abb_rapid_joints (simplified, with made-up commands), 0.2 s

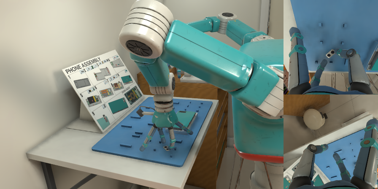R joints 98 80 -82 112 107 -87 -57, 431 -314 126, -1 0 -100, -32 95 0, 22, tips 0 -18 123, 96 0 108, 0 18 123, -96 0 109. L joints 125 55 -123 131 -77 48 39, 341 181 29, -1 0 -100, 72 -70 0, 31, tips 0 22 123, 90 0 114, 0 -22 123, -97 0 108. Torso joints 340. Base. Camera 83 892 480, 40 -85 -33, -91 -39 -9
T_ROB_R: MoveAbsJ [98.1,80.1,-82.4,111.6,107.1,-86.7,-57.3], v10, fine, tool0;
T_ROB_R: g_MoveTo 22.4;
T_ROB_R: Set_thumb [0.0,-17.9,123.4];
T_ROB_R: Set_index [96.3,0.0,108.4];
T_ROB_R: Set_middle [0.0,17.9,122.9];
T_ROB_R: Set_ring [-96.2,0.0,108.6];
T_ROB_L: MoveAbsJ [124.7,54.9,-122.7,131.0,-76.6,48.2,39.4], v10, fine, tool0;
T_ROB_L: g_MoveTo 30.6;
T_ROB_L: Set_thumb [0.0,21.8,123.3];
T_ROB_L: Set_index [90.1,0.0,113.7];
T_ROB_L: Set_middle [0.0,-22.2,123.2];
T_ROB_L: Set_ring [-96.6,0.0,108.2];
Set_torso [340.1];
Set_base [0.0,0.0,0.0];

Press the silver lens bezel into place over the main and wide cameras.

T_ROB_R: Set_thumb [0.0,-17.8,123.4];
T_ROB_R: Set_index [96.3,0.0,108.3];
T_ROB_R: Set_middle [0.0,17.3,123.0];
T_ROB_R: Set_ring [-96.5,0.0,108.5];
T_ROB_L: MoveAbsJ [124.3,54.6,-122.8,130.8,-77.2,47.9,39.5], v20, fine, tool0;
T_ROB_L: g_MoveTo 30.5;
T_ROB_L: Set_thumb [0.0,22.0,122.9];
T_ROB_L: Set_index [93.7,0.0,110.5];
T_ROB_L: Set_middle [0.0,-22.2,122.8];
T_ROB_L: Set_ring [-96.7,0.0,108.5];
